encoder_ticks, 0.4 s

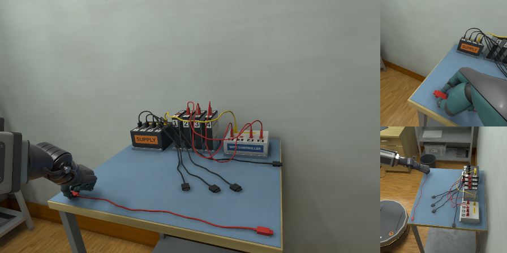R joints -17 64 8 28 -23 3, 579 232 16, -1 45 -89, 100 2 0, 0, tips 15 39 122, 16 66 123, 7 33 77, -8 29 70, -17 31 62. Torso joints 700. Base. Camera 162 -329 386, 88 35 -31, 34 -94 -9
1858,2779,8,2362,1782,2085,0,15,39,122,16,66,123,7,33,77,-8,29,70,-17,31,62,700,0,0,2048

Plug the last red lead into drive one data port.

1929,2727,17,2862,1724,1687,1,15,45,120,16,61,122,7,33,77,-8,29,68,-16,31,63,700,0,0,2048
